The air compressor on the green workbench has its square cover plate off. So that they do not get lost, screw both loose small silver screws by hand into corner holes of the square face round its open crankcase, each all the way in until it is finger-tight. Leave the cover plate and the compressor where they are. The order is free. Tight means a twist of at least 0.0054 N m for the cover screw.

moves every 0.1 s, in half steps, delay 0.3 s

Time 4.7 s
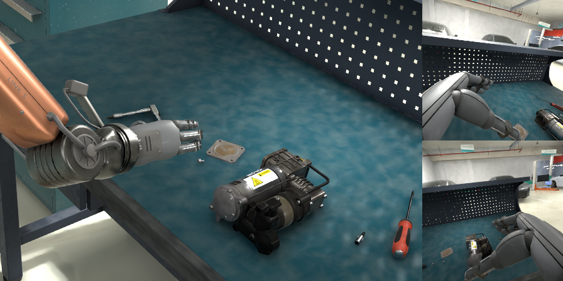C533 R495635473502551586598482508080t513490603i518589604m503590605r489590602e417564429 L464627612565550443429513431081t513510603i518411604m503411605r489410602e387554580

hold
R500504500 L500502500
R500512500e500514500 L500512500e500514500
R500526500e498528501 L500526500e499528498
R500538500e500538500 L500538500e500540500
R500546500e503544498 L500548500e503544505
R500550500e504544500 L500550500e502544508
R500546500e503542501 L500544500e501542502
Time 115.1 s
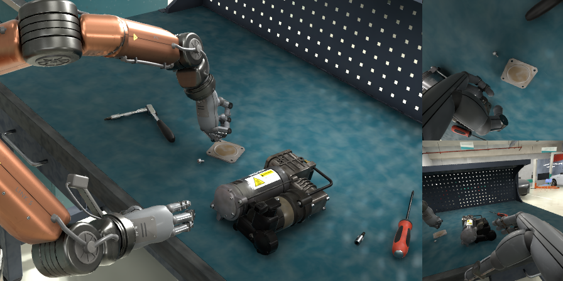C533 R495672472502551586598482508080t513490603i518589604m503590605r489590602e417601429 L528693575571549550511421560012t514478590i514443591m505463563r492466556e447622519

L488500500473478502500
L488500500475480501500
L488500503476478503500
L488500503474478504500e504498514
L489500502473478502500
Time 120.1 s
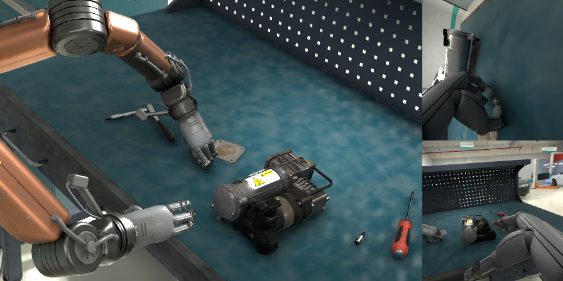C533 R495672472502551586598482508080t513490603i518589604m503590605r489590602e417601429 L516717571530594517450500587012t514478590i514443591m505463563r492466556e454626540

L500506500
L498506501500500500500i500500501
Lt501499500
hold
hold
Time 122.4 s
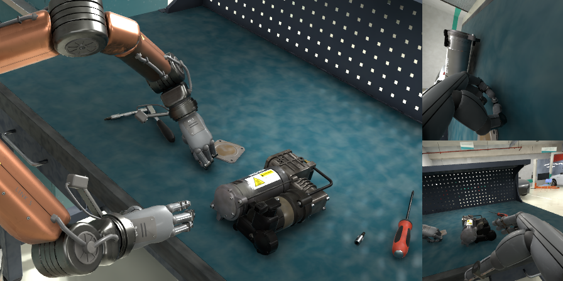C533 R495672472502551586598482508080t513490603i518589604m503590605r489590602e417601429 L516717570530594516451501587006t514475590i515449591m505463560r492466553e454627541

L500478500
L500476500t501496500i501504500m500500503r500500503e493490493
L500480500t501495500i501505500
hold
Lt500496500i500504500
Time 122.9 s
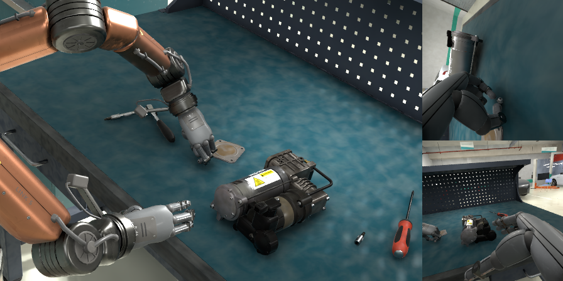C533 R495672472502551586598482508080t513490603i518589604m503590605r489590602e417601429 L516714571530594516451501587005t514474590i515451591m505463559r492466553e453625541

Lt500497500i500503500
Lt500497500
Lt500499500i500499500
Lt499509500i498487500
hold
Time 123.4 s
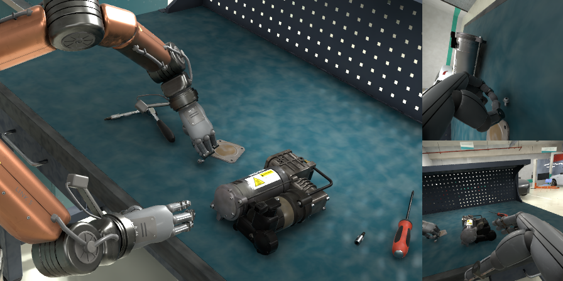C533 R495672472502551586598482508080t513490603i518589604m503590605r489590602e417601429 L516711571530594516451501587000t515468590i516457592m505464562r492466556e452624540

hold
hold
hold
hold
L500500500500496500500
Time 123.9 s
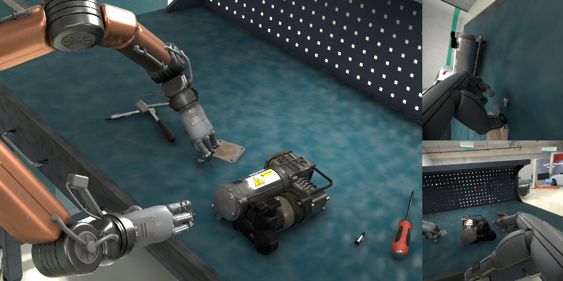C533 R495672472502551586598482508080t513490603i518589604m503590605r489590602e417601429 L516711571530594516451501587010t514476590i514444592m505463562r492466556e452624540

L500504500500490500500
L499508498500484500500
L499512498500480500500
L500514500502480499500
L498514501503484501500
L499512498
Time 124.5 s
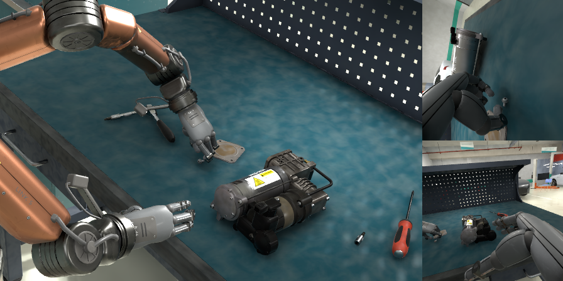C533 R495672473502551586598482508080t513490603i518589604m503590605r489590602e417601429 L516712571529594518445501584011t514477590i514444592m505463562r492466556e452623539

L499510498500498500500
L500506500
L500502500
hold
hold
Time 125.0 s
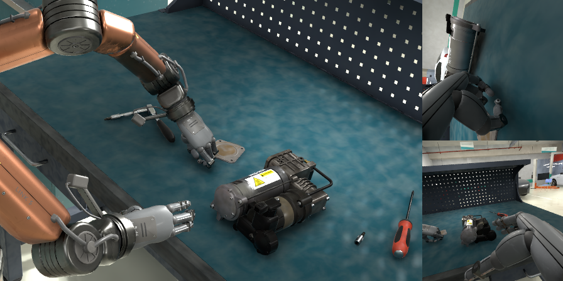C533 R495672472502551586598482508080t513490603i518589604m503590605r489590602e417601429 L516716571526594522436500577011t514477590i514444592m505463562r492466556e452624536

L498502501
L499504503498500501500
L500506500
L500506500
L498506501
hold
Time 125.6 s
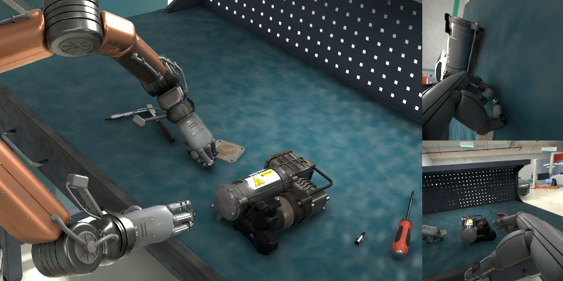C533 R495672472502551586598482508080t513490603i518589604m503590605r489590602e417601429 L516717571526594522436500577011t514477590i514444592m505463562r492466556e453625537

Lt501501500
Li500499501
Lt501495500i501504501
Lt500495500
hold
Lt500498500i500505500
hold
Lt500499500i500505500
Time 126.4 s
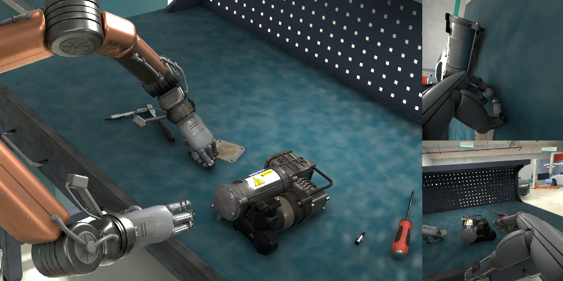C533 R495672472502551586598482508080t513490603i518589604m503590605r489590602e417601429 L516717571526594521436501577007t515474590i515446591m505463562r492466556e453625537

Lt500504500i501505500
Lt500504500
Li501505500
Lt500499500i500501500
Lm500500499r500500498
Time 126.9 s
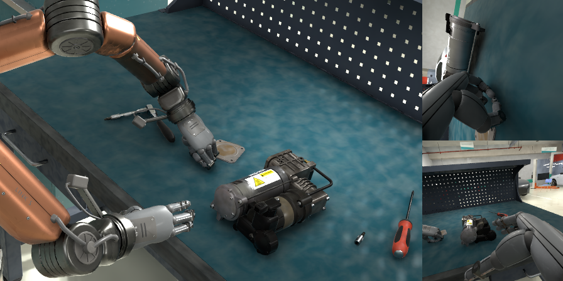C533 R495672472502551586598482508080t513490603i518589604m503590605r489590602e417601429 L516717570526594521436501577004t514472590i515449592m505463562r492466556e453625537

Li500501500m500500498
Lr500500498
Lm500500498
Lt500499500r500500499
hold
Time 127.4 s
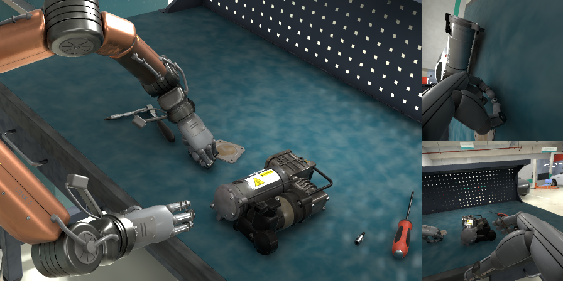C533 R495672472502551586598482508080t513490603i518589604m503590605r489590602e417601429 L516717571526594521436501577005t514474590i515450591m505463561r492466554e453625537

hold
L498504501
L498502501
L498500501
Lt500499500
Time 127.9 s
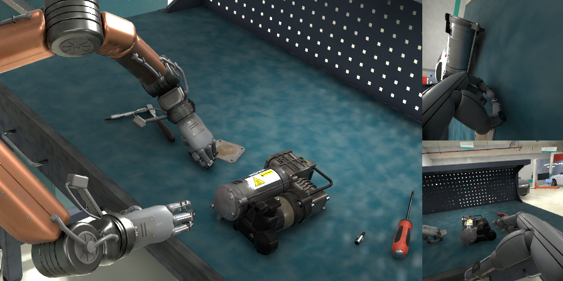C533 R495672472502551586598482508080t513490603i518589604m503590605r489590602e417601429 L516717571526594521436501577004t514473590i515450591m505463559r492466553e453625537

Li500502500
hold
L500496500
L500494500t500499499
L500488500t500498499
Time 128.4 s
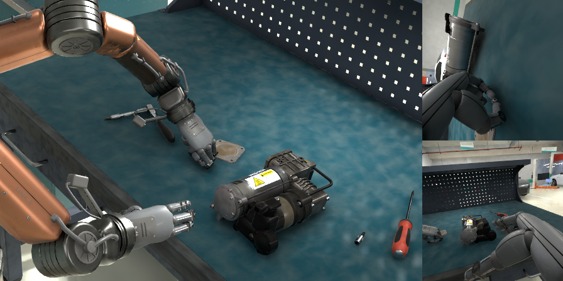C533 R495672472502551586598482508080t513490603i518589604m503590605r489590602e417601429 L516717571526594521436500577003t514473590i515451591m505463559r492466553e453625537

L500484500i500502499
L500482500
L500482500
L500484500
L498486501e496496493
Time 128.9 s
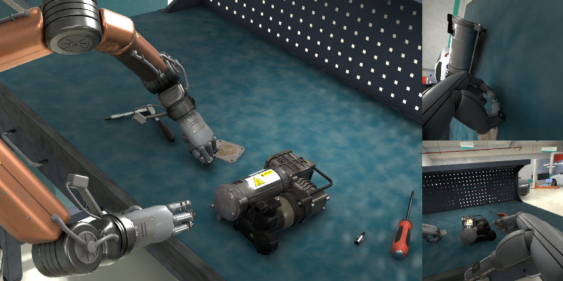C533 R495672472502551586598482508080t513490603i518589604m503590605r489590602e417601429 L516715571526594522436500577002t514472590i515452592m505463559r492466553e452623537

L498490501
hold
hold
hold
L503494498502504499500
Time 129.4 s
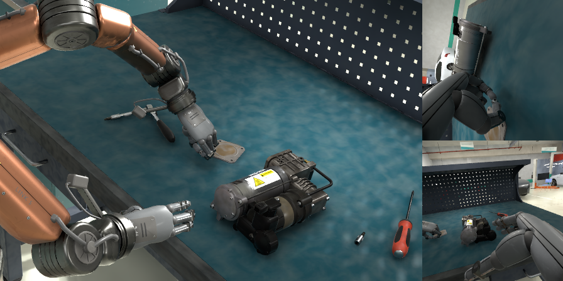C533 R495672472502551586598482508080t513490603i518589604m503590605r489590602e417601429 L516711571526594522436500577002t514472590i515452591m505463559r492466553e451622536

L507486496505508497500
L509476492510516496500
L513468490512522497500
L514464489514526496500
L513468487516528495500
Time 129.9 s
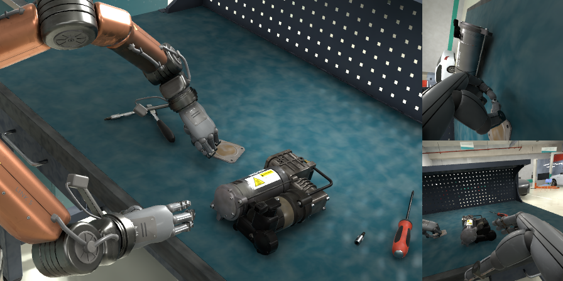C533 R495672473502551586598482508080t513490603i518589604m503590605r489590602e417601429 L517709570528593523439499579002t514472590i515452591m505463559r492466553e450621536

L513476487517528494500
L513486490517528494500
L513492490516530495500
L513498490516530495500
L513500490516530495500e506512491
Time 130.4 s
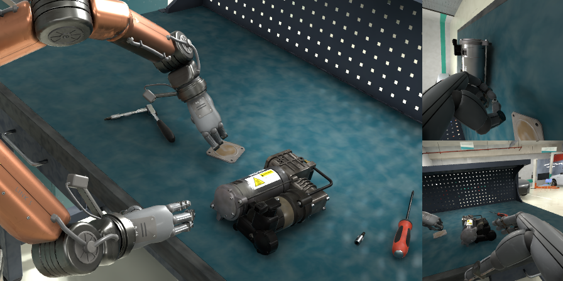C533 R495672472502551586598482508080t513490603i518589604m503590605r489590602e417601429 L521701567539588528461488591002t514472590i515452591m505463559r492466553e448619533

L511498491516528495500e505512490
L511498491516528495500
L511498491516528495500
L511498491516528495500
L511498491517530494500
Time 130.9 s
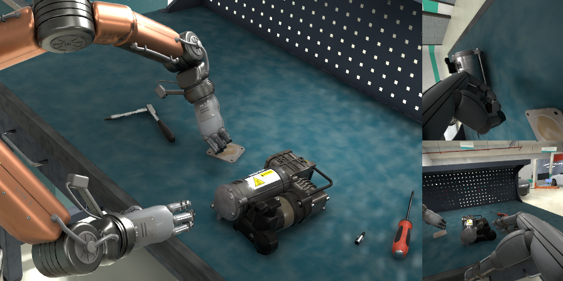C533 R495672472502551586598482508080t513490603i518589604m503590605r489590602e417601429 L525700564551581528487475596002t514472590i515452591m505463559r492466553e450621532

L511498491517530494500
L511498491516528495500
L511498491516528495500
L512500493516530495500
L512498493516528495500
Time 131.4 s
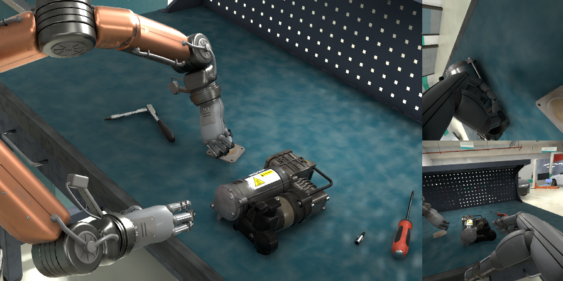C533 R495672472502551586598482508080t513490603i518589604m503590605r489590602e417601429 L529700562562574525511460591002t514472590i515452591m505463559r492466553e450623531

L512498493516528495500
L511498491516528495500
L512498493516528495500
L512498493517530494500e505512490
L512498493517530494500
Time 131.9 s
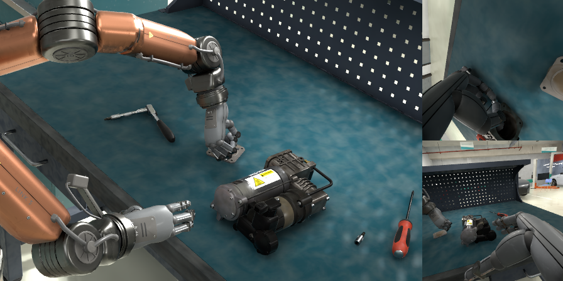C533 R495672472502551586598482508080t513490603i518589604m503590605r489590602e417601429 L532699559571568517532446578002t514472590i515452591m505463559r492466553e451625530

L512498493516528495500
L512498493516528495500
L510498494515526493500
L510498494513524494500
L509498495510518496500
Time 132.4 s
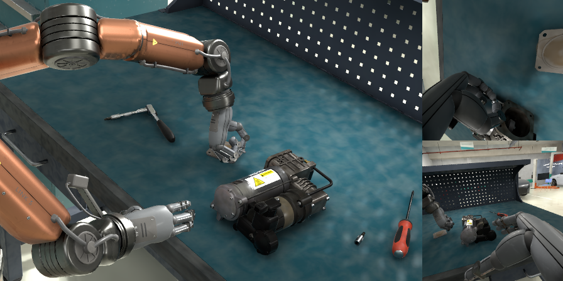C533 R495672472502551586598482508080t513490603i518589604m503590605r489590602e417601429 L536699557578562507548434557002t514472590i515452591m505463559r492466553e453628528

L505498497506512499500
hold
hold
L498500501
hold
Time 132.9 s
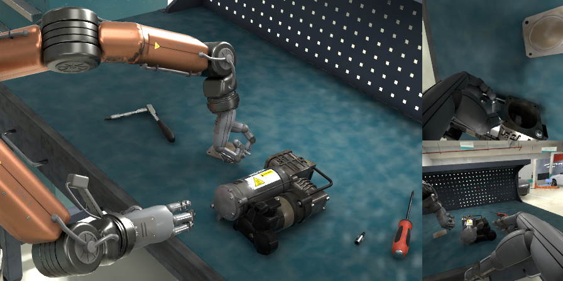C533 R495672472502551586598482508080t513490603i518589604m503590605r489590602e417601429 L538699555581559498555427541002t514472590i515452591m505463559r492466553e453629528

L500500500502500499500
L501500497504500495500
L500500496506500491500
L502500492512502486500
L504500491518502480500
L504502488520502476500
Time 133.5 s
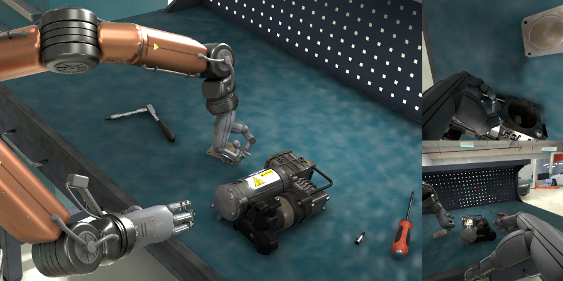C533 R495672472502551586598482508080t513490603i518589604m503590605r489590602e417601429 L538699555582557499553425540002t514472590i515452591m505463559r492466553e453629527

L503502486521502473500
L503502486523502472500
L504502488524502474500e483498464
L504504488520502476500e487504468
L504504491519502477500
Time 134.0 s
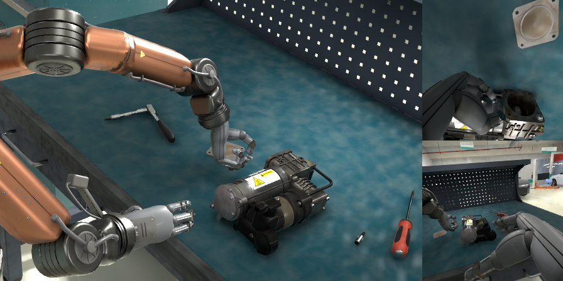C533 R495672472502551586598482508080t513490603i518589604m503590605r489590602e417601429 L540699552592538506535410524002t514472590i515452591m505463559r492466553e448626518

L501502495516502483500
L501502495510502489500
L501500497
hold
hold
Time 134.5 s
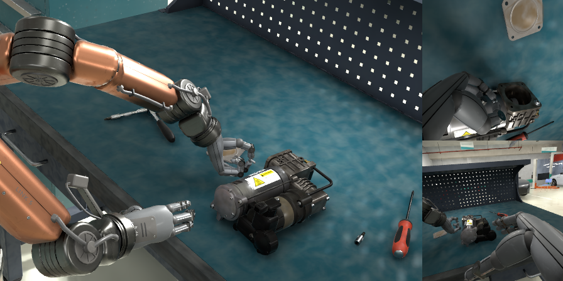C533 R495672472502551586598482508080t513490603i518589604m503590605r489590602e417601429 L541699550598517509517402507002t514472590i515452591m505463559r492466553e445627510

L501498502
L505498504
L510500508502498499500
L513500511
L514498512501498502500
L516498514
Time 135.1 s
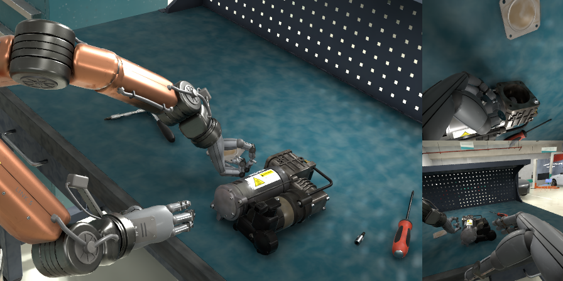C533 R495672472502551586598482508080t513490603i518589604m503590605r489590602e417601429 L542699550598516509515401506002t514472590i515452591m505463559r492466553e445627509

L517500513
L516500511
L512498509503498501500
L509498506
L505498501500500500500
